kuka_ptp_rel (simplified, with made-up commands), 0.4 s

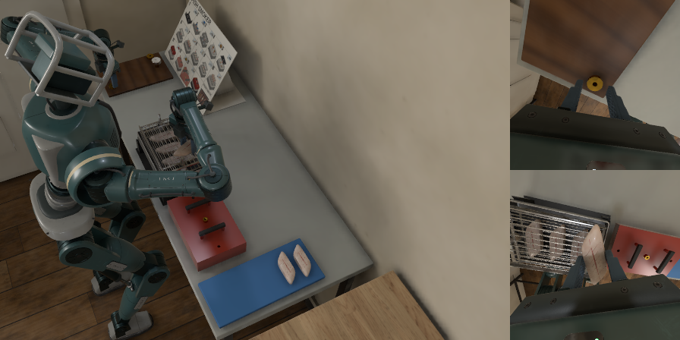R joints 95 34 -82 119 -81 97 62, 356 -88 1013, 0 0 -100, 41 -91 0, 38. L joints 78 107 -99 115 84 -69 24, 258 508 849, 0 1 -100, 26 -97 -1, 44. Torso joints 377. Base. Camera -24 -1195 2319, 31 55 -78, 89 -46 3

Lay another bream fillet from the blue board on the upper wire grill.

R: PTP_REL {A1 3.18, A2 -18.13, A3 -0.32, A4 -9.72, A5 2.12, A6 -0.70, A7 22.68}
R: GRIP(37.2)
